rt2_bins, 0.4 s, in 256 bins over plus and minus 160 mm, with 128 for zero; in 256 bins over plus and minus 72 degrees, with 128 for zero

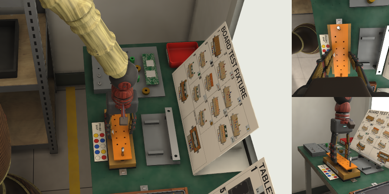R 475 -279 65, -1 1 -100, 86 -51 -1, 55. Camera -51 -949 1386, 41 44 -80, 79 -61 7

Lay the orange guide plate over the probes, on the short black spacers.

0 128 128 127 128 128 128 119
